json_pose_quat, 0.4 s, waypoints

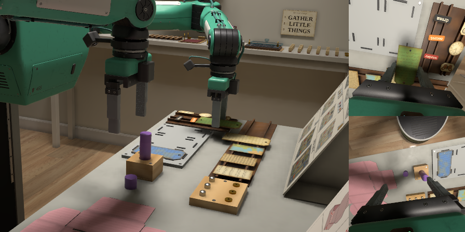R 469 -257 138, 0 0 -100, 0 100 0, 110. L 562 125 43, 0 0 -100, 1 100 0, 59. Base. Camera 814 -1004 393, -31 91 -29, 94 33 5
{"right": {"position": [0.469, -0.257, 0.138], "rotation": [0.001, 0.000, -1.000, 0.000], "gripper": 0.110}, "left": {"position": [0.562, 0.125, 0.043], "rotation": [0.002, 0.004, 1.000, 0.000], "gripper": 0.059}, "base": [0.000, 0.000, 0.000]}

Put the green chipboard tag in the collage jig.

{"right": {"position": [0.469, -0.256, 0.138]}, "left": {"position": [0.506, 0.042, 0.043], "rotation": [0.000, 0.009, 1.000, -0.001], "gripper": 0.051}}
